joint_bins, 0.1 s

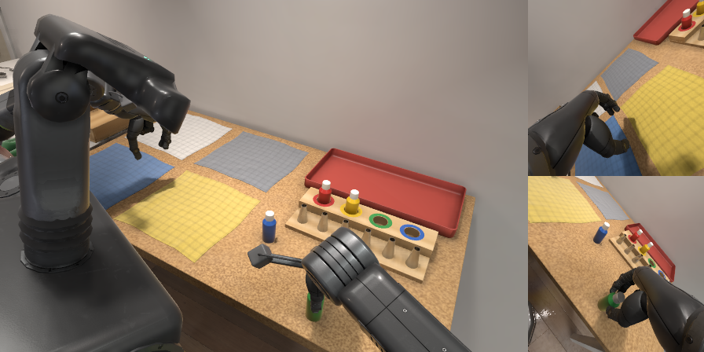R joints 106 56 -81 139 72 -70 48, 401 -110 853, 0 0 -100, 78 63 0, 22, tips 15 28 124, 24 66 126, 6 65 125, -10 40 61, -21 40 56. L joints 116 101 -68 138 87 -90 45, 351 388 939, 0 1 -100, -98 -17 0, 56, tips 15 -12 124, 24 -82 125, 7 -83 125, -10 -40 66, -22 -40 59. Torso joints 139. Base. Camera 56 -351 1380, 55 62 -56, 76 -65 3

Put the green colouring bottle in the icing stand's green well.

128 128 128 128 128 128 128 20 128 128 128 128 128 128 128 128 128 128 128 127 128 128 128 128 128 128 128 128 128 128 149 128 128 128 128 128 128 128 128 128 128 128 128 128 128 128 128 128 128 128
